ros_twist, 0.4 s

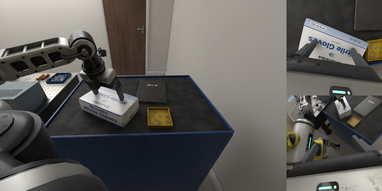R 301 -47 1271, -22 72 -66, 98 17 -14, 110. L 307 439 1040, 28 12 -95, 39 -92 0, 110. Camera 104 59 1314, 60 56 -57, 68 -73 0

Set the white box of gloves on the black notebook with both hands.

right_twist: {linear: {x: 0.000, y: 0.000, z: 0.000}, angular: {x: 0.00, y: 0.00, z: 0.00}}
right_gripper: {position: 0.110}
left_twist: {linear: {x: 0.004, y: -0.020, z: 0.062}, angular: {x: 0.00, y: 0.01, z: -0.01}}
left_gripper: {position: 0.110}
